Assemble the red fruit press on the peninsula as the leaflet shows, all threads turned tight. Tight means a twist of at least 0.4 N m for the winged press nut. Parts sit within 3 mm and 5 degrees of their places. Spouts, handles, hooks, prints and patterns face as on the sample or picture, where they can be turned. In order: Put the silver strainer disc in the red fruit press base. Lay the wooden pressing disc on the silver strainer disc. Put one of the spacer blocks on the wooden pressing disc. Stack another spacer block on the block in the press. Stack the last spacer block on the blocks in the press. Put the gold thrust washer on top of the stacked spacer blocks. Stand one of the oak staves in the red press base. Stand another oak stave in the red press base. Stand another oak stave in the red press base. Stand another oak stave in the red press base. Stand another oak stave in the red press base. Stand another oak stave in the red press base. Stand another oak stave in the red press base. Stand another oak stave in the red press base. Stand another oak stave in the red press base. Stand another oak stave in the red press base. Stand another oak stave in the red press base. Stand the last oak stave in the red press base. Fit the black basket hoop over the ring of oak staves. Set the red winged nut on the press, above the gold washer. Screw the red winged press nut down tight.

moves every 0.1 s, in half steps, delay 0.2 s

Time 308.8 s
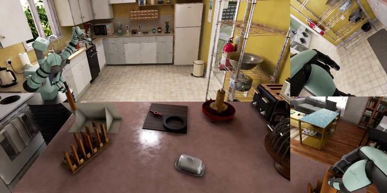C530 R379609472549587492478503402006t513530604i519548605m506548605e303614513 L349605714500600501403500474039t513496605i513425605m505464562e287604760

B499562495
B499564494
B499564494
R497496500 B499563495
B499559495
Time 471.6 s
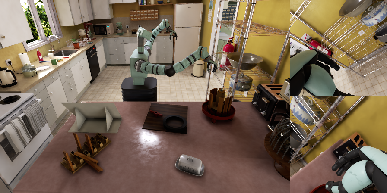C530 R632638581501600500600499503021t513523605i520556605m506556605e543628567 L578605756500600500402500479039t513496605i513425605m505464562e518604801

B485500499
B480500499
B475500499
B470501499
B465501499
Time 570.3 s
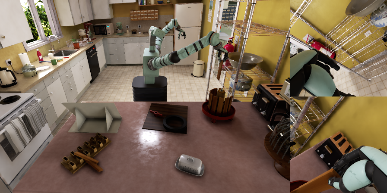C530 R643608557500600500600500501006t513531604i519549605m506549604e555600562 L607605764500600501403500476039t513496605i513425605m505464562e547603805

B521500500
B517500500
B513500500
B509500500
B505499500
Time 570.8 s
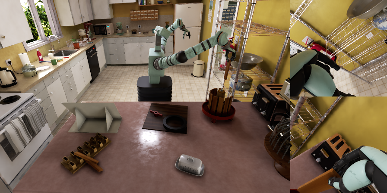C530 R654608557500600500600500501006t513531604i519549605m506549604e565600561 L618605763500600501403500476039t513496605i513425605m505464562e558603805

hold
hold
L494498494
hold
hold
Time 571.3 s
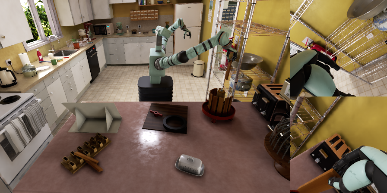C530 R655608556500600500600500501006t513531604i519549605m506549604e567600561 L619605763500600501403500476039t513496605i513425605m505464562e559603804

hold
hold
R500518492500504500500
R505538485500506500500
R510558479500510500500
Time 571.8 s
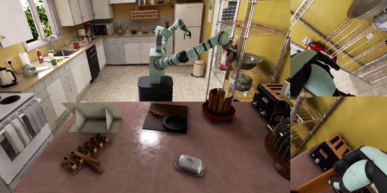C530 R655610556500600499600500500006t513531604i519549605m506549604e567601561 L619605763500600501403500476039t513496605i513425605m505464562e559603804

R515574472500514500500
R518584466501516499500
R518588466501516499500
R519590468500516500500
R519590468500518500500
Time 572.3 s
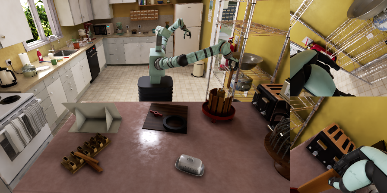C530 R660629549500600500599500487006t513531604i519549605m506549604e566608557 L619605763500600501403500476039t513496605i513425605m505464562e559603804

R519590465500518500500
R515586461500516500500
R504572449500514500500e521516508
R490556440500514500500
R484536446500510500500
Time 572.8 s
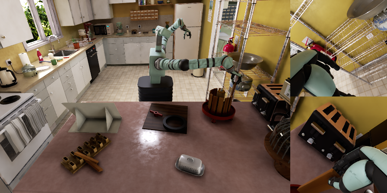C530 R665652538499600500596501472006t513531604i519549605m506549604e570616557 L619605763500600501403500476039t513496605i513425605m505464562e559603804

R484520457
R491508476499502499500
hold
R497502497
hold
